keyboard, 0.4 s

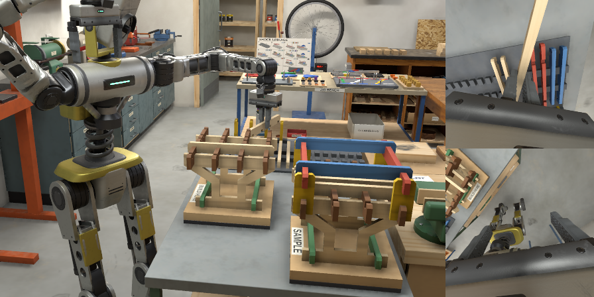R -308 170 1207, 0 100 0, -66 0 -75, 110. L 158 485 1699, 0 100 0, -86 0 52, 11. Base. Camera 661, 0 32 95, 100 -1 0

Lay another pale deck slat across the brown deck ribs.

L> a25 r60 s68 e13 x11
